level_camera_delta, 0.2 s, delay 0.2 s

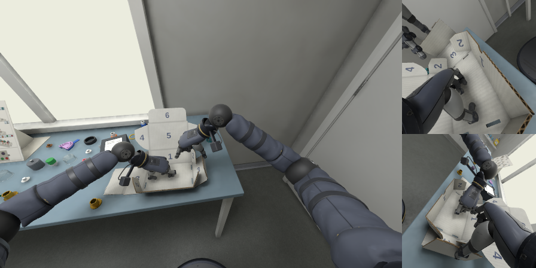R -45 421 358, 0 99 10, -100 0 0, 71, tips 15 -12 123, 15 103 125, 6 44 74, -10 40 66, -22 39 60. L -174 551 339, -2 100 9, -99 -1 -14, 31, tips 16 -14 108, 16 -78 107, 6 -43 74, -10 -40 66, -22 -39 60. Base. Camera 550, 0 65 76, 100 0 0

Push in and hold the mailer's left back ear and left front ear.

R510457501489497500471t500522501i500483500m499500500r500500499l500500500 L498489500499499500510t503504499i499492504m499500500r500500500l500500500 B500500500
